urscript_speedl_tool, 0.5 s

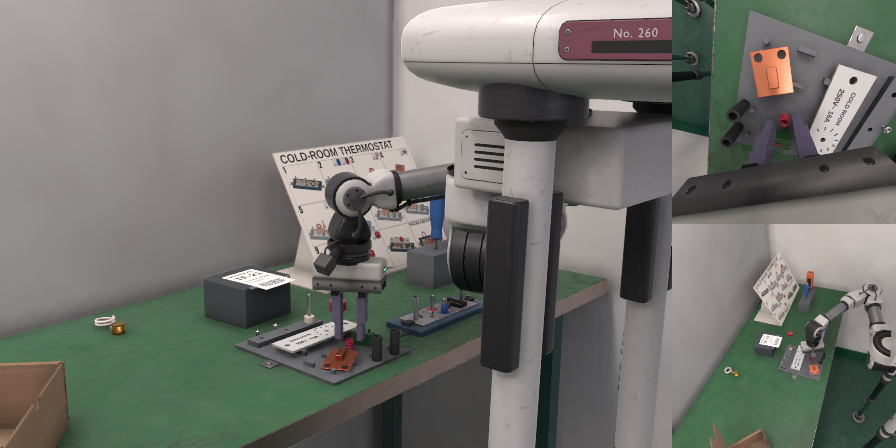R 20 446 1224, 0 100 0, -97 0 24, 25. Base. Camera 1284, 0 21 98, 100 1 0

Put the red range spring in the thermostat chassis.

speedl(in_tool([-0.001, 0.000, 0.015, -0.01, 0.02, 0.00]), a=5)
rq_move(197)
set_base([0.000, 0.000, 0.000])
